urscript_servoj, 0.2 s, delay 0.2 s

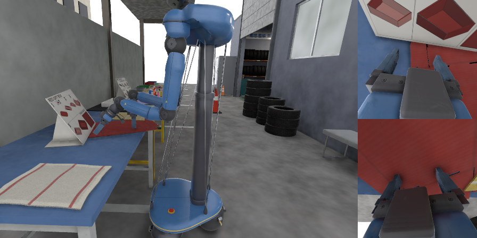R joints -19 -7 114 0 -107 9, 373 -113 816, 1 0 -100, 19 -98 0, 94. L joints -21 0 103 -22 -69 34, 552 112 848, 63 12 -77, 19 -98 0, 94. Torso joints 681. Base. Camera 91 1254 1232, -4 -97 -26, -100 3 3
servoj([-0.3360, -0.1163, 1.9857, 0.0023, -1.8612, 0.1496]) # right
rq_move(0) # right
servoj([-0.3750, 0.0041, 1.7959, -0.3769, -1.2065, 0.5900]) # left
rq_move(1) # left
set_torso([0.681])
set_base([0.000, 0.000, 0.0000])

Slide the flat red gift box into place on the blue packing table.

servoj([-0.3641, -0.1715, 2.0285, 0.0009, -1.8588, 0.1733]) # right
set_base([0.000, 0.000, 0.0001])
